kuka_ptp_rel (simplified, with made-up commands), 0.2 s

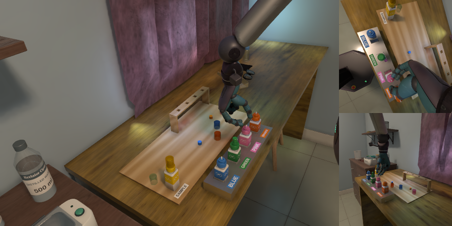R joints 39 52 44 110 -54 45 8, 409 -39 142, -56 -33 -76, 66 38 -65, 23, tips 15 28 124, 24 66 125, 7 66 125, -10 40 66, -21 39 60. Torso joints 762. Base. Camera 157 647 635, 54 -65 -54, -81 -59 -9

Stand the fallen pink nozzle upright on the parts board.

GRIP(23.9)
SET_thumb({thumb_x -0.1, thumb_y -2.3, thumb_z 0.0})
SET_index({index_x 0.0, index_y 1.3, index_z 0.0})
